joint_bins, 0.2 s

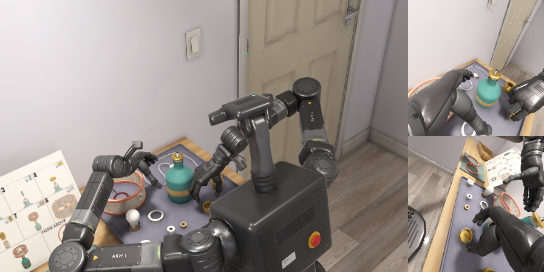R joints 124 45 -108 134 83 -42 25, 375 -43 824, -1 1 -100, 36 93 0, 49, tips 15 14 124, 24 78 125, 6 79 125, -10 40 65, -21 39 59. L joints 92 52 -65 109 103 -55 39, 494 67 917, -33 -58 -74, -87 49 1, 96, tips 15 22 118, 21 -115 119, 4 -116 120, -13 -117 116, -28 -112 97. Torso joints 138. Base. Camera -534 694 1910, 63 -51 -58, -65 -76 -3

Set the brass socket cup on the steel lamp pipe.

124 128 126 130 117 130 131 137 128 130 128 128 128 128 128 129 128 128 128 128 128 128 128 112 113 128 113 134 143 117 255 128 128 128 128 128 128 128 128 128 128 128 128 128 128 128 128 128 128 128
